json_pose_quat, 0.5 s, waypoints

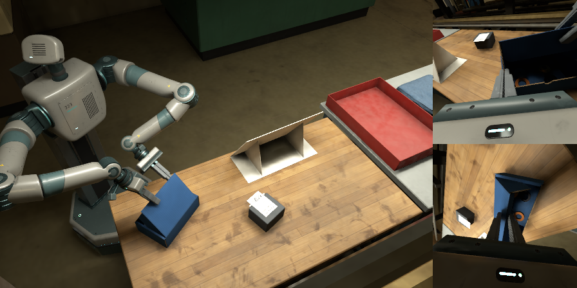R 652 -132 180, 39 29 -87, -91 -2 -41, 20. L 613 20 113, 89 1 -46, 0 -100 -2, 2. Base. Camera 1310 -591 1348, -39 54 -74, 83 56 -3
{"right": {"position": [0.652, -0.132, 0.180], "rotation": [0.247, -0.712, 0.656, -0.046], "gripper": 0.020}, "left": {"position": [0.613, 0.020, 0.113], "rotation": [0.011, -0.855, 0.004, -0.518], "gripper": 0.002}, "base": [0.000, 0.000, 0.000]}

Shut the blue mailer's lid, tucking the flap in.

{"right": {"position": [0.656, -0.136, 0.176], "rotation": [0.278, -0.708, 0.643, -0.081], "gripper": 0.016}, "left": {"position": [0.612, 0.020, 0.113], "rotation": [0.010, -0.855, 0.008, -0.518], "gripper": 0.012}}
